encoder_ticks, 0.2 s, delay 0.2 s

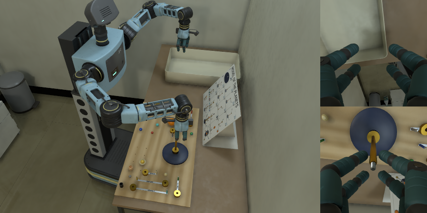R joints 95 40 -96 78 94 -87 -70, 558 -224 159, 0 0 -100, -30 95 0, 15, tips 18 -16 131, 19 15 131, -19 15 131, -19 -15 131. L joints 144 82 -126 115 104 -103 122, 387 371 272, 0 0 -100, 0 -100 0, 43, tips 19 30 131, 19 -29 131, -19 -29 131, -19 29 131. Torso joints 669. Base. Camera 738 -1008 1175, -24 66 -71, 94 34 0
3125,2503,951,2938,3119,1057,1255,15,18,-16,131,19,15,131,-19,15,131,-19,-15,131,3686,2978,616,3352,3229,875,3438,43,19,30,131,19,-29,131,-19,-29,131,-19,29,131,669,0,0,2048

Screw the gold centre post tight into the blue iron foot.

3120,2514,961,2992,3110,1055,629,14,18,-16,131,19,16,131,-19,15,131,-19,-15,131,3684,2979,615,3353,3228,877,3438,43,19,30,131,19,-29,132,-19,-29,132,-19,29,132,670,0,0,2048
